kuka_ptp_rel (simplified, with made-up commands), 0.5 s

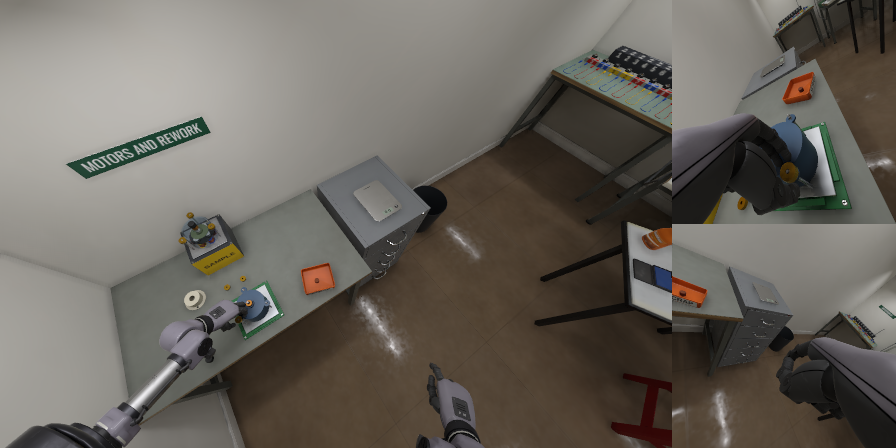R joints -44 -8 134 -2 -53 -7, 231 -251 246, 0 -1 -100, 100 0 0, 0, tips 32 78 94, 26 110 121, 5 41 64, -11 37 59, -27 36 54. L joints -37 30 99 44 -27 -24, 235 398 104, -1 -1 -100, -96 29 1, 31, tips 15 -24 124, 23 -70 125, 5 -70 125, -11 -40 66, -27 -37 59. Torso joints 702. Base. Camera 223 21 1019, 47 15 -87, 31 -95 0

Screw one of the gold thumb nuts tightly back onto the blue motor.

R: PTP_REL {A1 0.04, A2 -0.05, A3 -0.02, A4 -0.01, A5 -0.01, A6 -0.04}
L: PTP_REL {A1 1.61, A2 -13.53, A3 -5.46, A4 -60.03, A5 -5.87, A6 75.56}
L: GRIP(31.2)
